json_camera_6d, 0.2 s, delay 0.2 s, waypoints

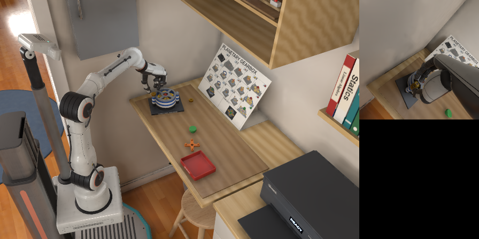R -140 -166 1852, 0 74 67, 71 -47 52, 31, tips 21 40 176, 33 93 178, 9 93 178, -14 57 94, -30 56 85. Base. Camera 1245, 1 -75 -67
{"arm": {"position": [-0.140, -0.166, 1.852], "rotation": [-0.699, -0.482, 0.528, 0.715, -0.468, 0.520], "gripper": 0.031, "thumb": [0.021, 0.040, 0.176], "index": [0.033, 0.093, 0.178], "middle": [0.009, 0.093, 0.178], "ring": [-0.014, 0.057, 0.094], "little": [-0.030, 0.056, 0.085]}, "base": [0.000, 0.000, 0.000]}

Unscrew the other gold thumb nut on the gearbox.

{"arm": {"position": [-0.141, -0.162, 1.856], "rotation": [-0.509, -0.580, 0.636, 0.861, -0.334, 0.384], "gripper": 0.031, "thumb": [0.021, 0.040, 0.176], "index": [0.033, 0.093, 0.178], "middle": [0.009, 0.093, 0.178], "ring": [-0.014, 0.057, 0.094], "little": [-0.030, 0.056, 0.084]}, "base": [-0.001, 0.000, 0.000]}
